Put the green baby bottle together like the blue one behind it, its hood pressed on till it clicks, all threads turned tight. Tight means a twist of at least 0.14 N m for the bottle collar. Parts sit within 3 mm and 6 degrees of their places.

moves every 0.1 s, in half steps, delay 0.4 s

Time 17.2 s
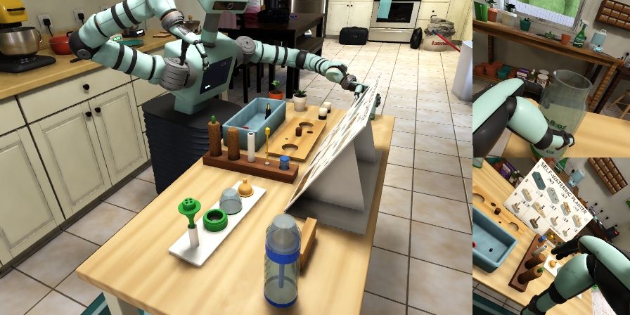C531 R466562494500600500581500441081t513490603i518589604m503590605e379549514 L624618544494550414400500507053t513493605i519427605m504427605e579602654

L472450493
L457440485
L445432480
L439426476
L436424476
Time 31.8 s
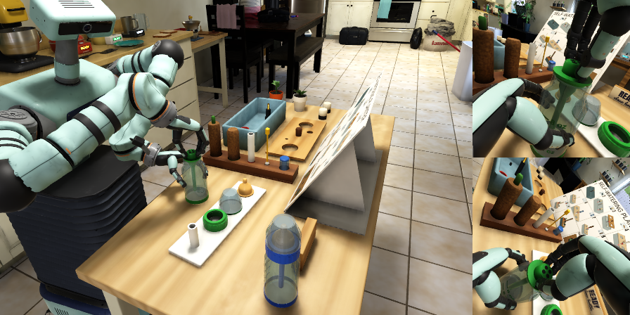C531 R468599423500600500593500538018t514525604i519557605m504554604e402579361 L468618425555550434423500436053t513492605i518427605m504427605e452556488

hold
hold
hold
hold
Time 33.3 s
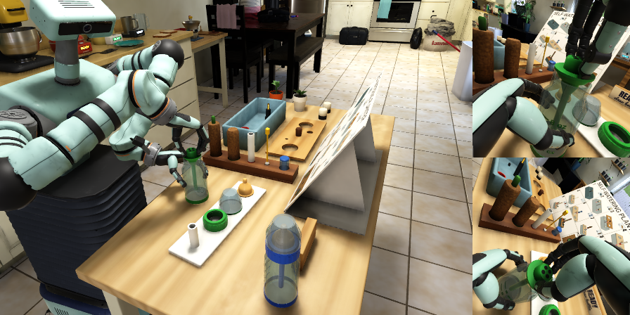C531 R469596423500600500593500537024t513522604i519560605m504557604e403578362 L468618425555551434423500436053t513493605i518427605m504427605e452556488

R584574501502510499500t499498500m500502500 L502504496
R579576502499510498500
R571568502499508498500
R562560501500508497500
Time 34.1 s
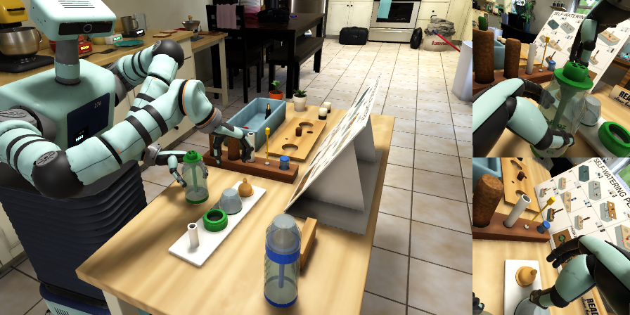C531 R495606425498600500597502525048t512509604i518570605m504569605e418583374 L468618425555551434423500436053t513493605i518427605m504427605e452556488

hold
hold
R504522499
R506542500
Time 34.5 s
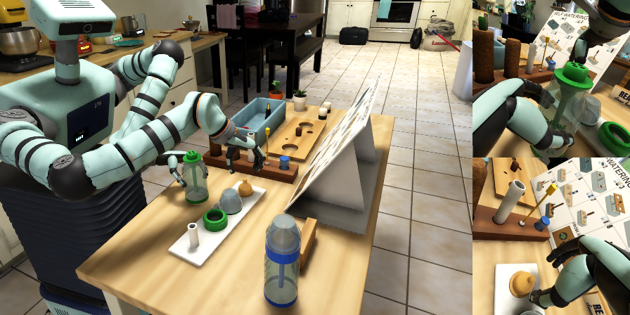C531 R501612425500600500597500523048t512509604i518570605m504569605e422587378 L468618425555551434423500436053t513492605i518427605m504427605e452556488

R506554500
R504558499
R504550499
R504538499t500504500i500497500m500498500
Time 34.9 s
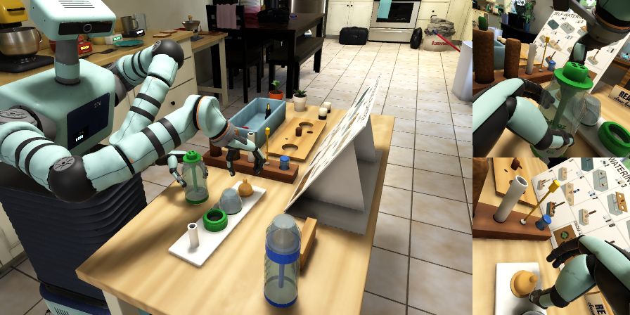C531 R501616425500600500597500523048t512509604i518570605m504569605e422590378 L468618425555551434423500436053t513492605i518427605m504427605e452556488

R504524499t500506500i500495500m500495500
R503512497i500495500
R503506497t500504500i500495500m500496500
Rt500504500i500496500m500496500
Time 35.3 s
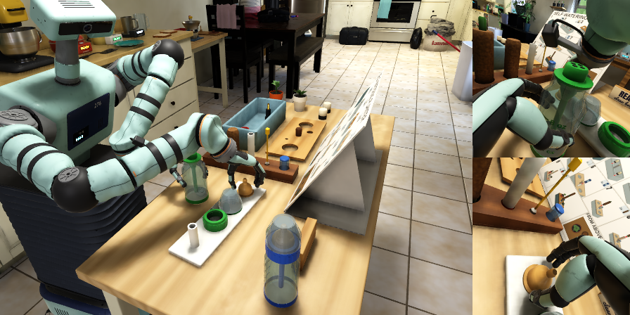C531 R501626426500600500597500523047t512509604i518569605m504569605e421595378 L468618425555551434423500436053t513493605i518427605m504427605e452556488

Rt500504500m500499500
Rt501518497i499489498m500495499
Rt503529491i499481495m500491498
Rt503524492i499483495m500492498 Lt503453483m500518496
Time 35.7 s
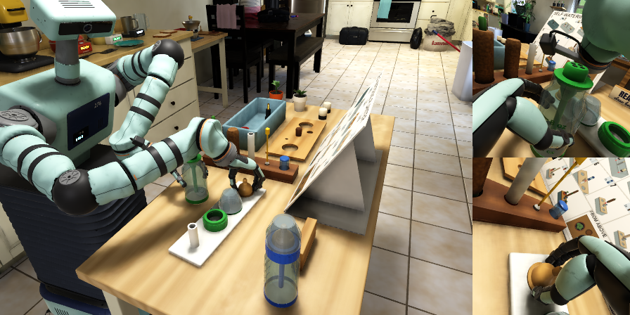C531 R501627426500600500597500523037t513515604i518563605m504564605e421596378 L468618425555551434423500436053t513492605i518427605m504427605e452556488

R503500497t502518495i499485497
R503486497t501512497i499489498m500495499
R503466497502498499500t500507499i500492499m500497500
R505442496502494499500t500505499i500495499m500498500
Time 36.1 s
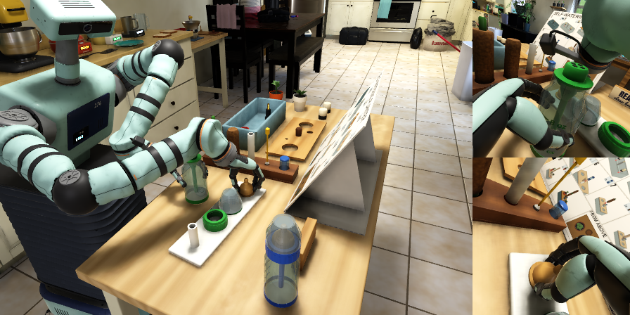C531 R501627426500600500597500523028t513521604i518561605m503561605e421596379 L468618425555551434423500436053t513492605i518427605m504427605e452556488

R503426497500494500500t500503500i500496499m500499500
R490414498500492500500t500502500i500498500
R472412495500492500500t500501500i500499500m500501500
R447426494501492502500t500501500
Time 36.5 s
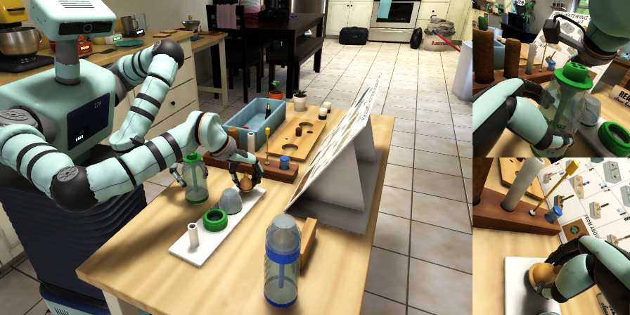C531 R501619425501600500597499525027t513520604i518560605m503560605e421592378 L468618425555551434423500436053t513492605i518427605m503427605e452556488

R427444493500492503500t500501500i500499500
R415460492500492503500t501500500
R414470493501492502500
R424478492501494502500i500500499
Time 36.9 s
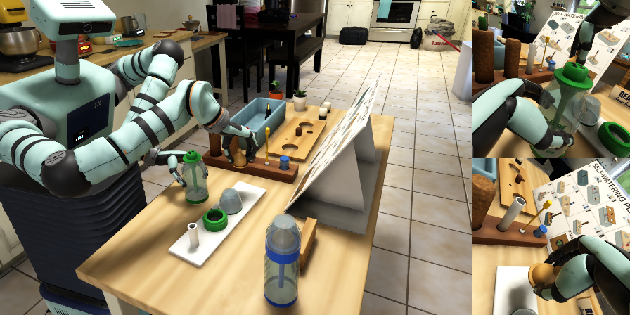C531 R497602425501600500596499529029t512519604i518560606m503561605e420584377 L468618425555551434423500436053t513493605i518427605m503427605e452556488

R438486493500494503500t500500499
R456502496t499500500
R475518496
R492518497501498502500t500504500i500497500m500499500
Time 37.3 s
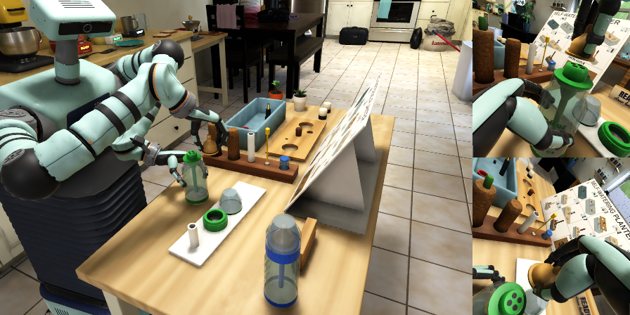C531 R476592424502600500594498535030t513518605i518561606m503561605e408576365 L468618425555551434423500436053t513492605i518427605m503427605e452556488

R500508497501498502500t501508499i499495500m500498500
Rt501506499
Rt500505499
Rt500503500i500497500m500499500
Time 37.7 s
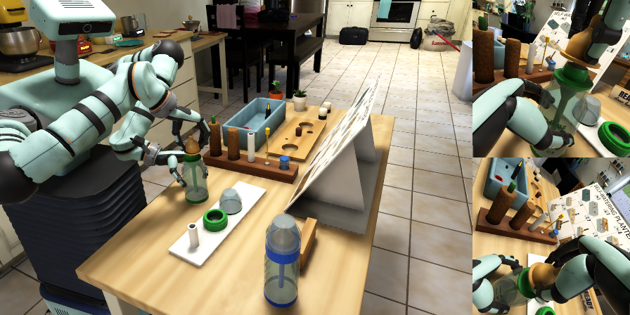C531 R469594424501600500593499537031t512518604i518561605m503561605e403576362 L468618425555551434423500436053t513492605i518427605m503427605e452556488

R502506496t500502500i500498500
R500510497501500502500
R500512497t500502500
R502512499t500501500
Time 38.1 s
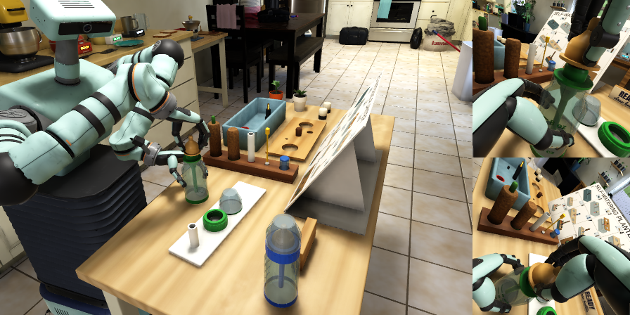C531 R469594424500600500593500537029t512519604i518560606m503560605e403576362 L468618425555551434423500436053t513493605i518427605m503427605e452556488

R503512497i500499500m501500500
R503512497
R503514497
R503514497m499500500
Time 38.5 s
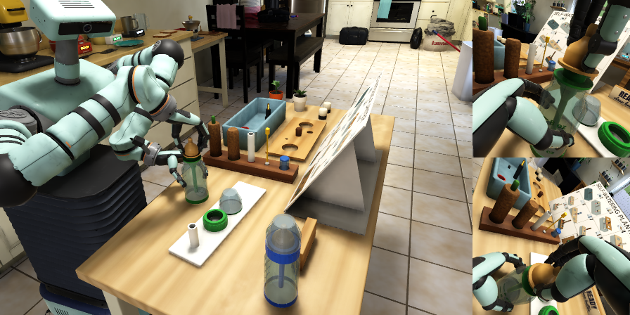C531 R469595424500600500593500537030t512518605i518560606m503560605e403577362 L468618425555551434423500436053t513493605i518427605m503427605e452556488

R502514496
R502512496
R503508497
hold
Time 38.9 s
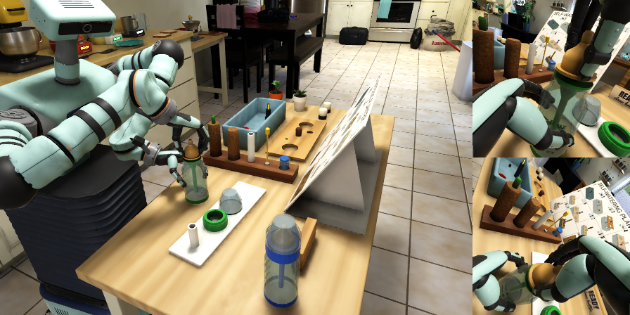C531 R469597424500600500593500537031t512517605i518561606m504561605e403578362 L468618425555551434423500436053t513493605i518427605m503427605e452556488

hold
Rt501502499
R503504497t500501500i500499500
Rt500499500i500501500m500501500
R505502496i500502500m500502500
R505488496498502501500t500498500i500502500m500503500
R505474493498504501500t500497500i500503500m500503500
R513478475500504500500t500495500i500506500m500506500
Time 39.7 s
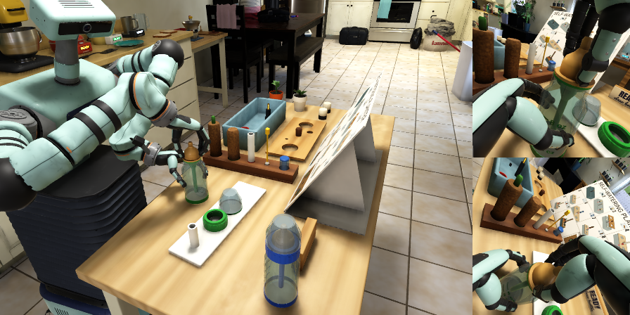C531 R468598424500600501593500537033t512516605i518561606m503561605e403579362 L468618425555551434423500436053t513493605i518427605m503427605e452556488

R524494455500506500500t500491499i500510499m500510500
R534524438500508500500t501487499i500513499m500514500
R537548430500510500500t501489500i500511499m501511500
R537556430500510500500
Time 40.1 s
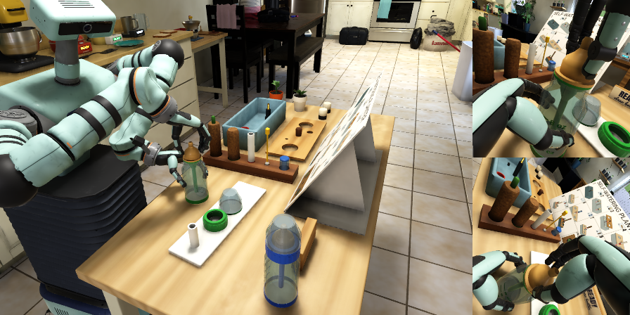C531 R469595424499600500593501536037t512514605i518564606m503563605e403576362 L468618425555551434423500436053t513493605i517427605m503427605e452556488

R535556434500508500500
R532550442499508498500m500501500
R527542452499508498500
R521534460
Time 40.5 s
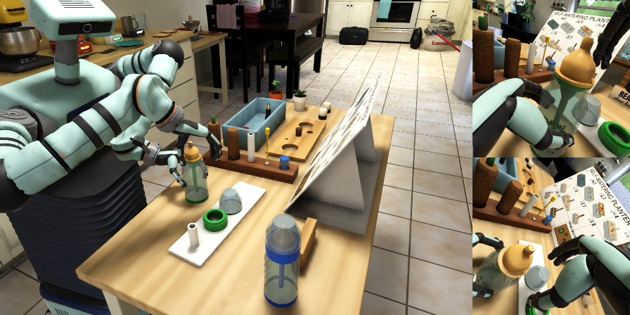C531 R476600410499600500596501530065t513501604i518578605m503578605e400581360 L468618425555551434423500436053t513493605i517427605m503427605e452556488

R518526469500504500500
R511516482
R505508493
hold
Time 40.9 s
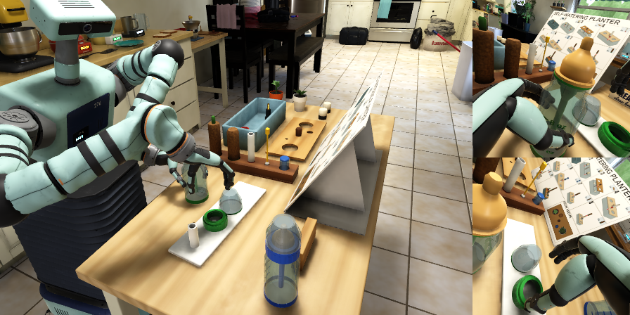C531 R482610398499600500597501524068t513499605i518580605m504579605e399586359 L468618425555551434423500436053t513493605i517427605m503427605e452556488

hold
R504522499
R504542499
R503554497502500499500
